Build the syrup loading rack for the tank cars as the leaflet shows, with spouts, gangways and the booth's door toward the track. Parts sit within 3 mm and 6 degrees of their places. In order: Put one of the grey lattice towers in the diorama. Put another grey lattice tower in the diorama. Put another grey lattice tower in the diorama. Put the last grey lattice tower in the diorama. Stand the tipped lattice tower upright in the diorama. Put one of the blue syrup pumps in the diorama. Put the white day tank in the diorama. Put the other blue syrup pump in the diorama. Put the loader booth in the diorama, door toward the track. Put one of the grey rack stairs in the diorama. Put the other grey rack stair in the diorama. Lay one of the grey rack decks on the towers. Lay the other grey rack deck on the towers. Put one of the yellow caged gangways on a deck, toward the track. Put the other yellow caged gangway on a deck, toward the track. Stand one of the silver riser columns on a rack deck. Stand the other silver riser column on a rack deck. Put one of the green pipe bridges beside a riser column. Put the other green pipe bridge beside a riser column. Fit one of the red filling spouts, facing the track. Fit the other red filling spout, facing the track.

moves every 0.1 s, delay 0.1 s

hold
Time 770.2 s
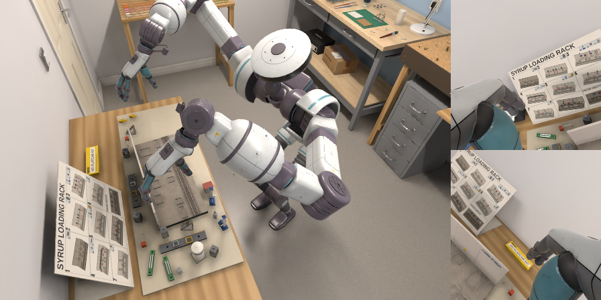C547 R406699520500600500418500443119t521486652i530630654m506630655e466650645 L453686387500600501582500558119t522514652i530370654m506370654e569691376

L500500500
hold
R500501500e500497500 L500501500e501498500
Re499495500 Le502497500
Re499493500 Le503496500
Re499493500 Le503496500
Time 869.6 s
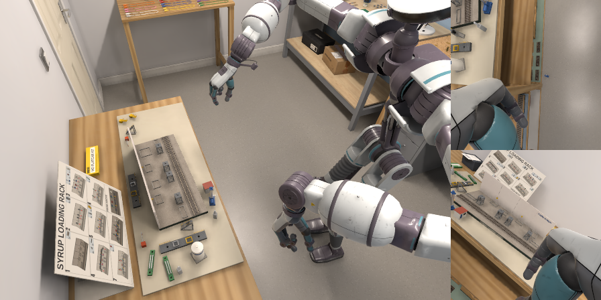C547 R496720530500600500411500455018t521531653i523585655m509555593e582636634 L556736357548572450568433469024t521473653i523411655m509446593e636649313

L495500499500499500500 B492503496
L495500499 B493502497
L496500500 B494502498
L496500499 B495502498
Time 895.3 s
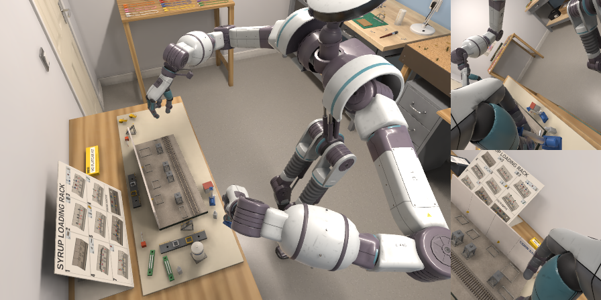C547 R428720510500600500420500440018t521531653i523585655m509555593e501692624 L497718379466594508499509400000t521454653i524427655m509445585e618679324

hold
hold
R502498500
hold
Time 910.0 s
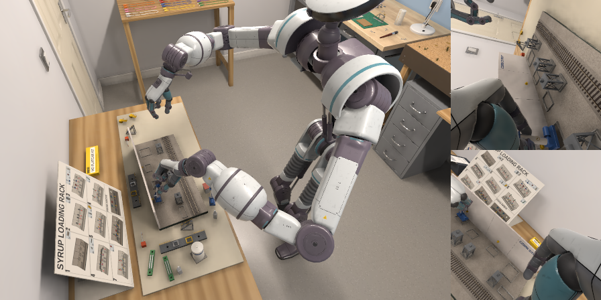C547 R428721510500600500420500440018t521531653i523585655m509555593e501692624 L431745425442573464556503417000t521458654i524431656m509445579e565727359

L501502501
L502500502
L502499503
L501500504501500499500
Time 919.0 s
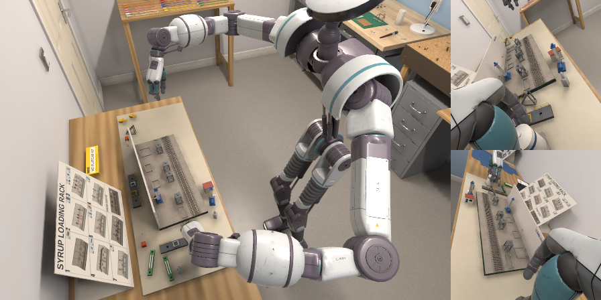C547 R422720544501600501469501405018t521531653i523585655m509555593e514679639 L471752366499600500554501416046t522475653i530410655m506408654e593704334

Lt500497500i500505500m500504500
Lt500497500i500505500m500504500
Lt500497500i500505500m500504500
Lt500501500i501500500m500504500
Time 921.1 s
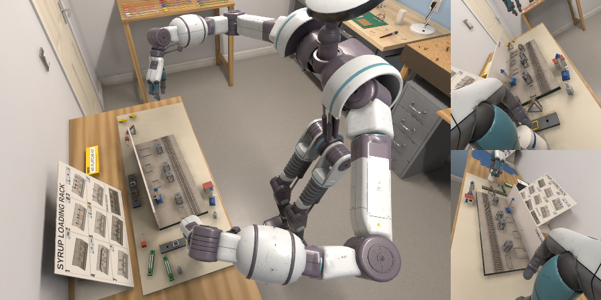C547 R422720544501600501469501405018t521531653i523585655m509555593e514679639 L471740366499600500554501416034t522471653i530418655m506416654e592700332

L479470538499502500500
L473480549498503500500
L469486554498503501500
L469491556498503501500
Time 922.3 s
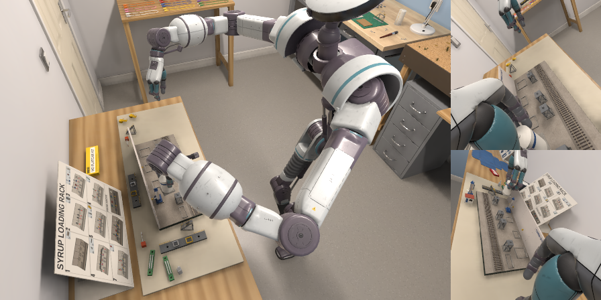C547 R422720544501600501469501405018t521531653i523585655m509555593e513679639 L440726426497600494546496411034t522471653i530418655m506416654e544705356

L470502556498503502500
L470503556498502502500
L470503556498502502500
L470505556499503502500e465495540
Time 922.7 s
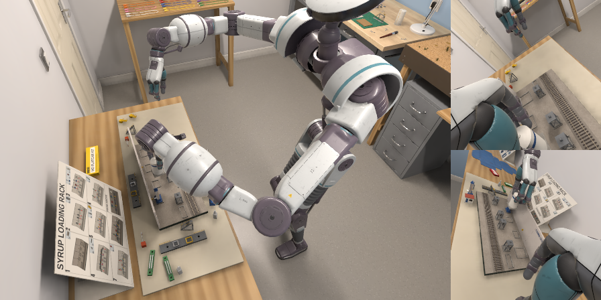C547 R422720544501600501469501405018t521531653i523585655m509555593e513679639 L428727448496600492542494410034t522471653i530418655m506416654e528706371

L470506556499503502500
L471507553499503502500
L473508550499502502500
L475510545499502502500
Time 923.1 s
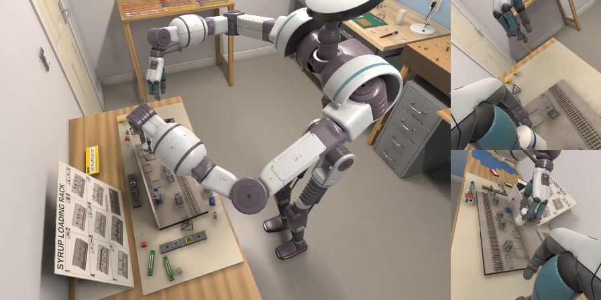C547 R422720544501600501469501405018t521531653i523585655m509555593e513679639 L416729471495599490539493408034t522471653i530418655m506416654e514703389

L478513540499502502500
L481516533499502502500
L486521525
L491524516
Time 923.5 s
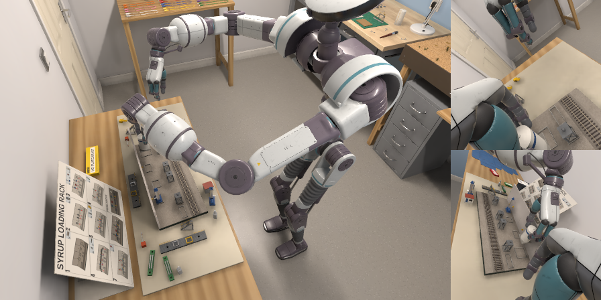C547 R422720544501600501469501405018t521531653i523585655m509555593e514679639 L408734488493599489536492407034t522471653i530418655m506416654e506702405

L496526507
L498520502
L500510499500500501500
hold
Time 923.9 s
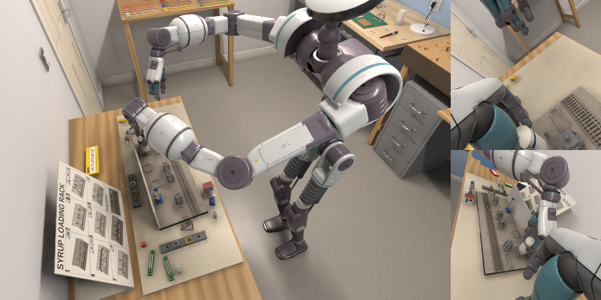C547 R422721544501600501469501405018t521531653i523585655m509555593e514679639 L405744492493599489536492407034t522471653i530418655m506416654e506705411

hold
hold
L500501500
L500503501499501501500
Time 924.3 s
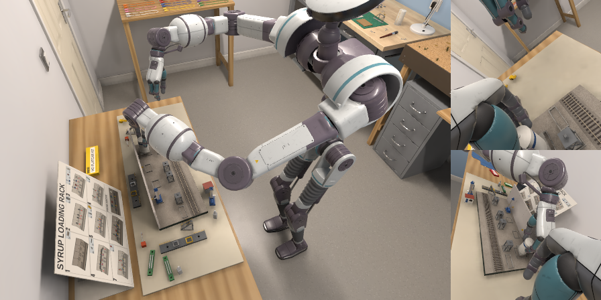C547 R422720544501600501469501405018t521531653i523585655m509555593e514679639 L405744492492599489536492407034t522471653i530418655m506416654e506705410

L501505501
L501506501
L500505500
L500503500
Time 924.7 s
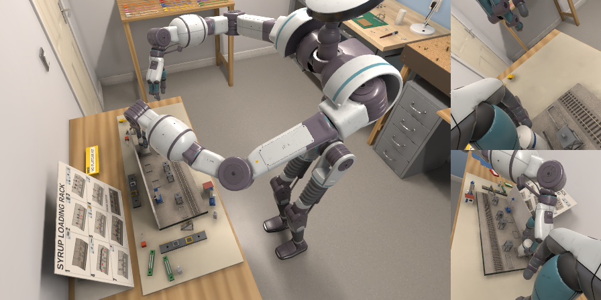C547 R422720544501600501469501405018t521531653i523585655m509555593e514679639 L405746492491599488535492407034t522471653i530418655m506416654e507706410

L502501501
L503500502
L503500503
L501500504501500500500
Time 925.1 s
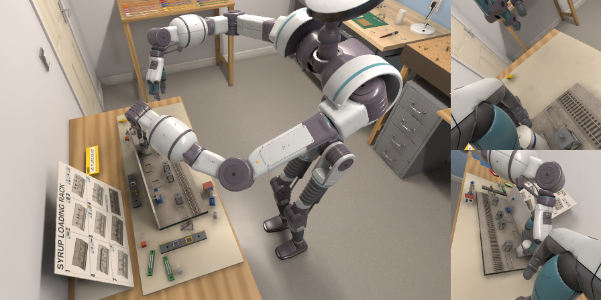C547 R422720544501600501469501405018t521531653i523585655m509555593e514679639 L406747493491599488535492407034t522471653i530418655m506416654e507707410

L499501501504500498500
L497501496508500497500
L496502492510500496500
L496502491510500496500e503504496
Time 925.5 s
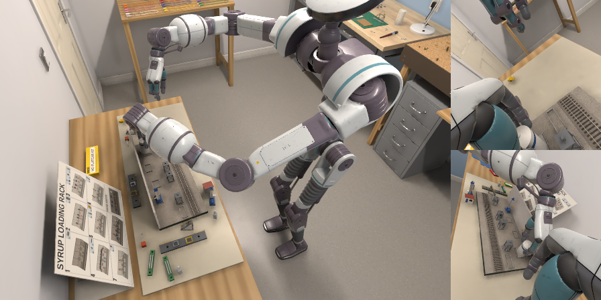C547 R423720544501600500469501405018t521531653i523585655m509555593e514679639 L406747493494600495535497406034t522471653i530419655m506416655e508707411

L497501494507500497500
hold
hold
hold
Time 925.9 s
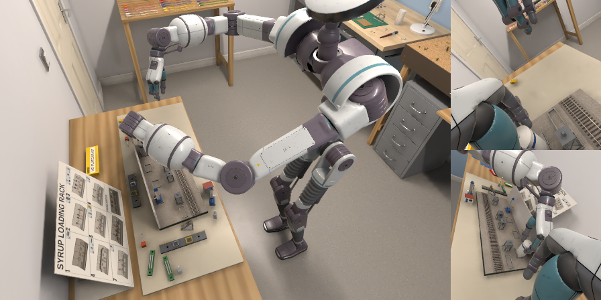C547 R422720544501600501469501405018t521531653i523585655m509555593e514679639 L405748491497600503535503406034t522471653i530419655m506416655e508709410

hold
Rt500503500i500498500 L500501500t500496499i500502499m500502499
Lt501500500i500501500m500501500
Rt501511498i501491498m500500497 Lt500501500i500499500m500499500
Rt500501500i500499500m499500500
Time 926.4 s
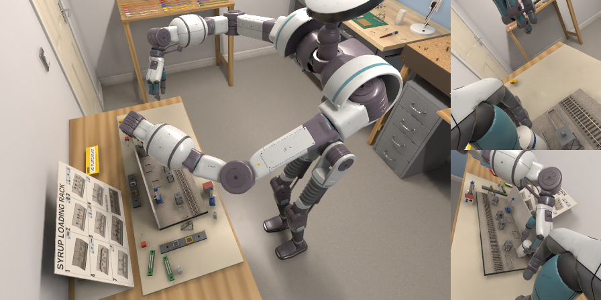C547 R422720544501600501469501405015t522533653i523583655m509555593e514679639 L405748491497600502535503406035t522472653i530419654m506416654e508709410

Rt500504499i500497500m500499500 Lt500501500i500498500m500498500
Rt500508498i501493499m500500497 Li500498500m500498500
Rt500499500i500501500m500500501 Lt500505500i500495500m500495500
Rt499495501i499504501 L500499500t499507500i500490500m500492500
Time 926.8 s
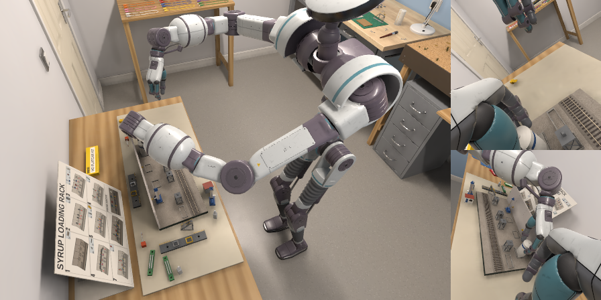C547 R422720544501600501469501405005t522540652i524578654m509554591e514679639 L405748491497600502535503406038t522474653i530417655m506414655e508709410

L501490499t499505500m500494500
L502481497500499500500t500501500
L506474490500498500500
R501500499 L512474481500497500500
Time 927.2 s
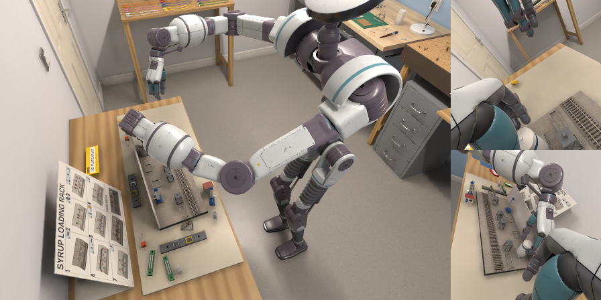C547 R422720544501600500469501405012t521536653i523581655m508554593e514679639 L405744491497600502535503407052t522479653i530407655m506407655e508708409

R504502492 L518477468500496500500t500499500
R508504483500499500500 L524482459500494499500
R512505474499498499500 L528488451500493499500
R515506469499498499500 L530490447500492499500e531505451
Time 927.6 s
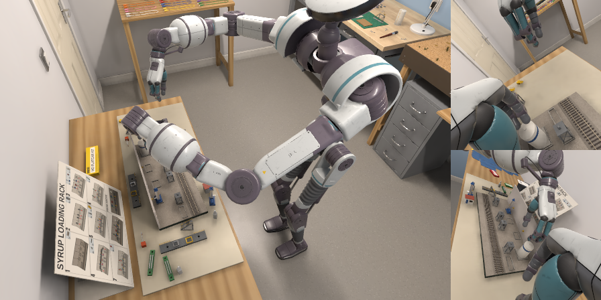C547 R424721541501600500469500405012t521535653i523581655m508554593e513680638 L412735480497600502541503409051t522478653i530407655m506407655e513708397

R518506463499497499500e490510489 L531492445500492499500
R521508457500497499500 L532494445500492498500
R524508452499496499500 L532496445500492498500
R526510449499496498500 L532496445500492498500
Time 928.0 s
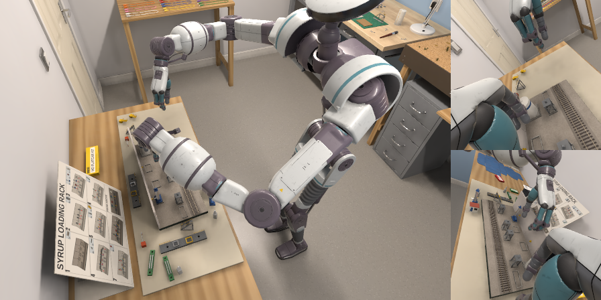C547 R430724527502600499472500404012t521535653i523581655m508554593e509685634 L423731458497600501551503414051t522478653i530407655m506407655e526710377

R526509448499496498500 L532496445500492499500
R526508447499496498500 L532496446500492499500
R526509447499496499500 L532496445500492499500
R526509447499496499500 L532496445500492498500
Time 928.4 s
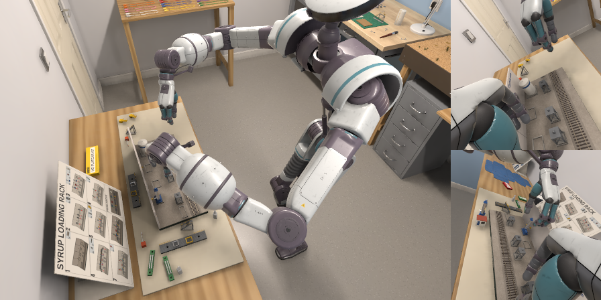C547 R440728506505600498478499403012t521535653i523581655m508554593e502694624 L436729436497600501560503420051t522478653i530407655m506407655e543711360

R526510447499496498500e482520467 L531496446500492498500
R526509447499496498500 L531496447499493499500
R526509447499496499500 L530496448500493499500
R527509447498496499500 L529496450500493499500e544485473
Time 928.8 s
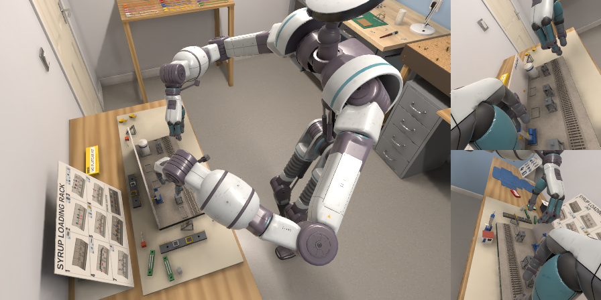C547 R450731484507600498483499401012t521535653i523581655m508554593e494702611 L448728414498600501569502427051t522478653i530407655m506407655e561709347

R527509448498496499500 L527496453500493499500
R526508448499496498500 L525494458500494499500
R525509449499496498500 L522493463500494499500
R523509451499496499500 L519491467500495499500
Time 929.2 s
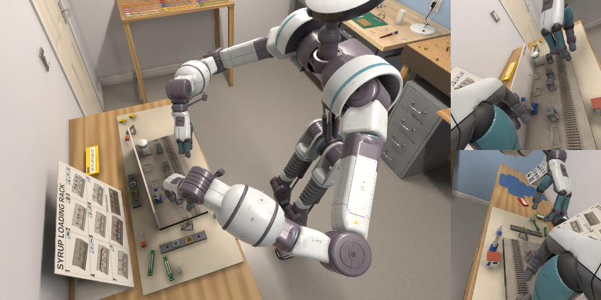C547 R461735462509600496489497401012t521535653i523581655m508554593e488711594 L459726395499600500575501434051t522478653i530407655m506407655e578703337

R522508454499496499500 L514486475500496499500
R521507458499497499500 L509483484
R519506462499497499500 L504487492
R517507466
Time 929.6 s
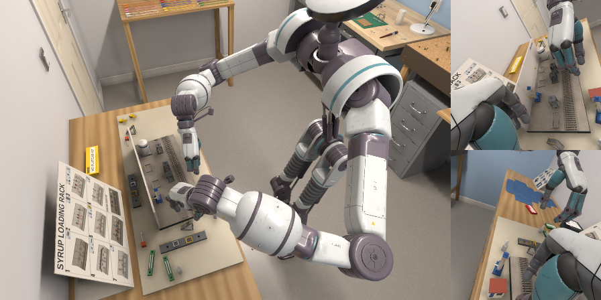C547 R470738443511599496494497400012t521535653i523581655m508554593e484717577 L465720384499600500579501438051t522478653i530407655m506407655e586698333

R515505469499498499500 L500500500
R513504474499498499500
R508502484
hold
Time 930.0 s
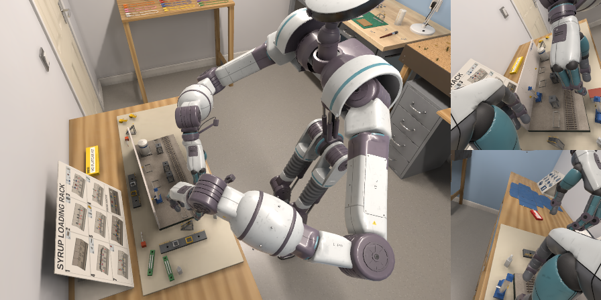C547 R476741430513599496497496400012t521535653i523581655m508554593e483720565 L465719383500600500579501438051t522478653i530407655m506407655e586697332

hold
hold
hold
R508508496
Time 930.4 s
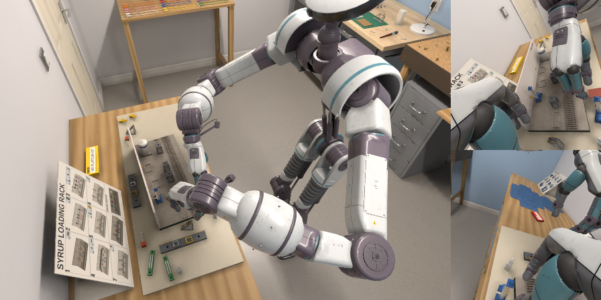C547 R476741429513599496497496400012t521535653i523581655m508554593e483720564 L465719384500600500579501438051t522478653i530407655m506407655e586697332

R515516492500499500500
R516521492
R510519494
R505518497
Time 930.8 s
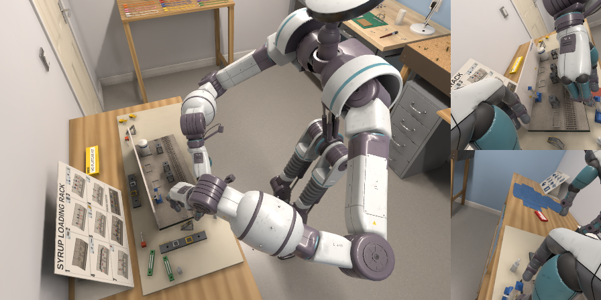C547 R481746426513599496498496400012t521535653i523581655m508554593e484723562 L465719383500600500579501438051t522478653i530407655m506407655e586697332

R502516500
R500509501
hold
hold
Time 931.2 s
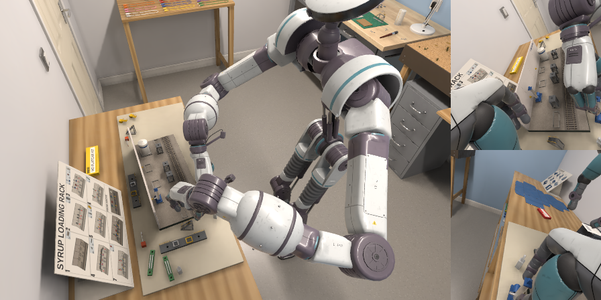C547 R482752426513599496498496400012t521535653i523581655m508554593e487726563 L465719383500600500579501438051t522478653i530407655m506407655e586697332

Rt500502500i500498500
R500500499501500501500t500505500i500495500
hold
Rt500504500i501494500
Rt500504500i501495500
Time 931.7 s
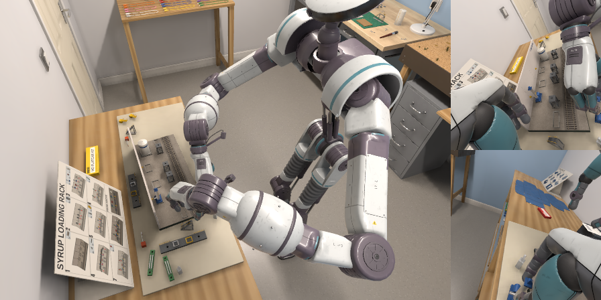C547 R482752426512599496499497400006t521539653i523578655m508554593e486726562 L465719383500600500579501438051t522478653i530407655m506407655e586697332

Rt500504500i501495500
Rt500504500i500495500
Rt500501500i500498500
R500497500t500502499i500496499m500500499
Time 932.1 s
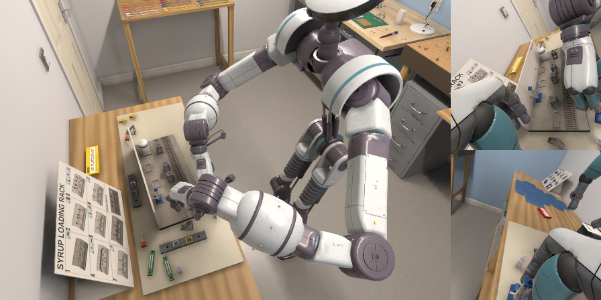C547 R482752426512599497498497400000t521543653i524573655m508554593e486726562 L465719383500600500579501438051t522478653i530407655m506407655e586697332

R500494500t501506498i501493497m500499496
R500490500t501507498
R501488500t501508498i501493498m500500496e495493500
R501491500m500500496
